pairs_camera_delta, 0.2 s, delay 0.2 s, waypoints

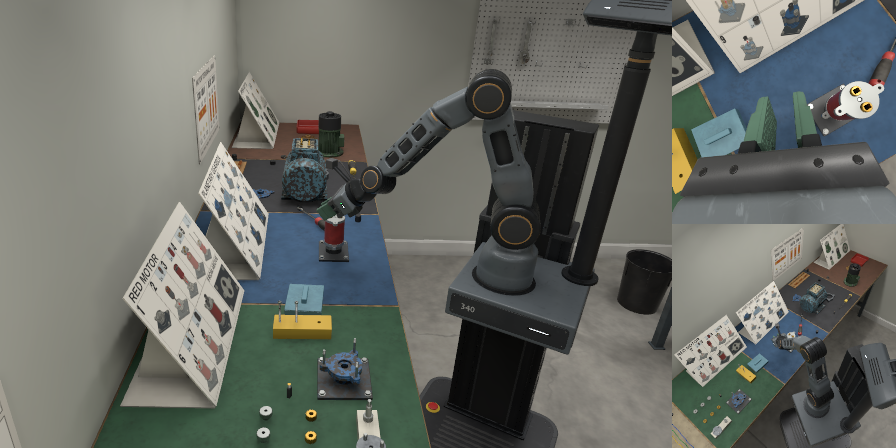R -27 -38 1496, -72 39 58, 37 -50 79, 22. Base. Camera 840, 4 -89 -45

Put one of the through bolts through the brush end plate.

position x=-13 y=+22 z=-44 rotation rx=+1.6 ry=-10.7 rz=-11.8 | base forward=+0 left=+0 turn_left=+0.0
